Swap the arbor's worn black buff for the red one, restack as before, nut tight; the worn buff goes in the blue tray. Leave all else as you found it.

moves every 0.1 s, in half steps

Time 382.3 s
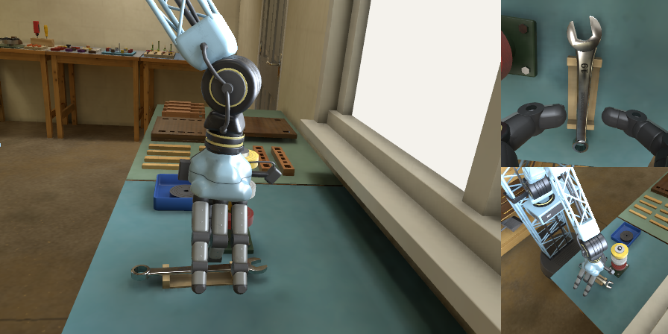C520 R491593402493600498520500402040t500467658i530621660m500530661r470625657e420441416

R486410475502500493500
R481412466502500490500i500503497
R481424466503500492500
R487442474502500493500
R492468485i500503497
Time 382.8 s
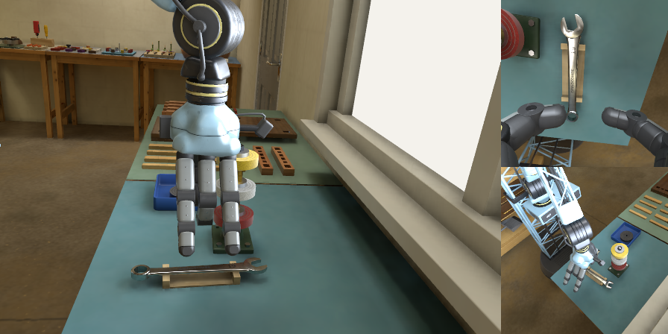C520 R488574395500600500520500402040t500467658i530620661m500530661r470625657e403430413

hold
hold
Ri500503497
hold
Ri500503497
Ri500503497
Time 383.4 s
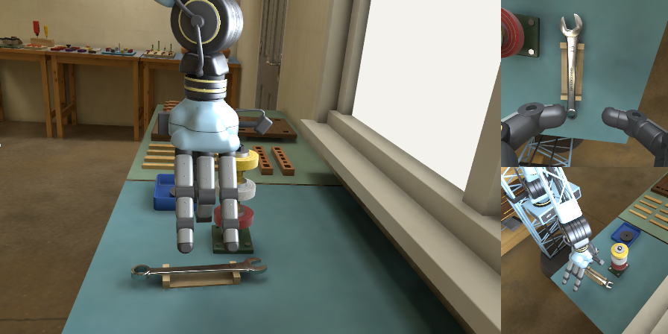C520 R487574395500600500520500402040t500467658i530617664m500530661r470625657e402429413

Ri500503497
hold
Ri500505496
Ri500506495
hold
Ri500505496
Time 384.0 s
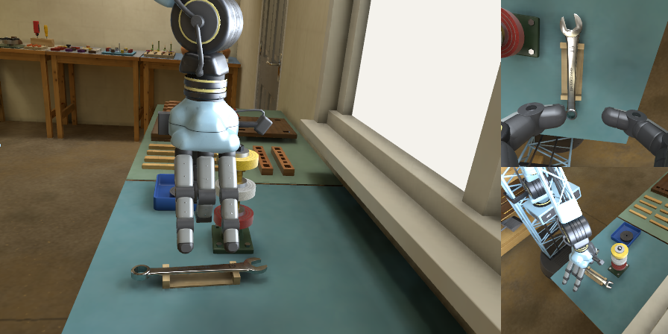C520 R487574395500600500520500402040t500467658i530618663m500530661r470625657e402429413

Ri500505496
Ri500505496
Ri500504497
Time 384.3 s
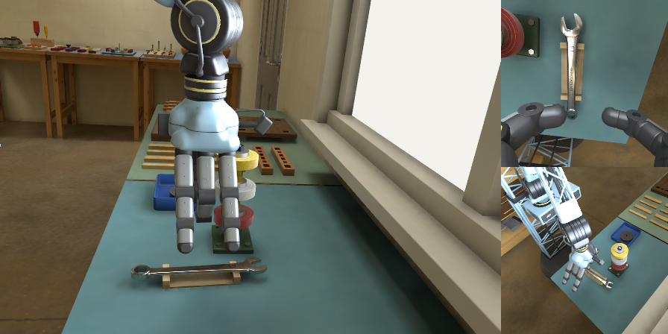C520 R487574395500600500520500402040t500467658i530623659m500530661r470625657e402429413

done
